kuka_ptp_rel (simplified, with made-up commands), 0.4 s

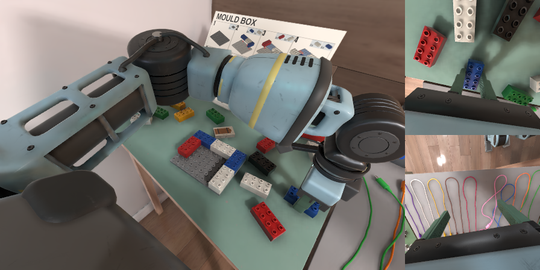R joints 150 80 -89 120 -71 112 -136, 379 -400 156, 0 -1 -100, 0 100 -1, 110. L joints 132 7 -97 92 99 -84 -14, 472 -35 17, 0 1 -100, 99 -13 0, 31. Torso joints 319. Base. Head 35 44. Camera 209 47 374, 59 41 -69, 57 -82 0

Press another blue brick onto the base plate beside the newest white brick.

R: PTP_REL {A1 0.00, A2 -0.08, A3 -0.01, A4 -0.01, A5 0.01, A6 -0.01, A7 0.07}
L: PTP_REL {A1 3.06, A2 2.17, A3 3.38, A4 1.53, A5 2.98, A6 -3.74, A7 0.03}
L: GRIP(0.5)
